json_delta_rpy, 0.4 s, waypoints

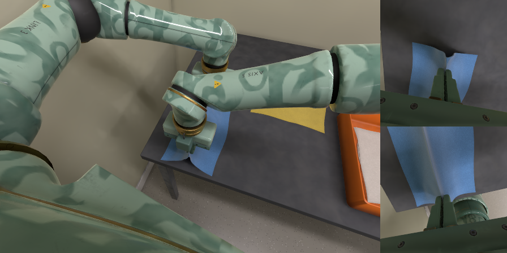R 331 135 74, 1 0 -100, 14 -99 0, 2. L 515 164 73, -1 0 -100, 14 -99 0, 2. Base. Head 29 57. Camera 146 34 514, 47 26 -84, 48 -88 0

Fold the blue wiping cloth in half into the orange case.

{"right": {"position": {"x": -2.8, "y": -4.3, "z": 46.1}, "rotation": {"roll": 0.2, "pitch": 0.3, "yaw": -1.8}, "grip": 0.00}, "left": {"position": {"x": -2.3, "y": -3.7, "z": 46.5}, "rotation": {"roll": -0.1, "pitch": -0.3, "yaw": -2.0}, "grip": 0.00}, "base": {"forward": -0.2, "left": 0.4, "turn_left": 0.0}, "head": {"pan": -0.1, "tilt": 0.0}}
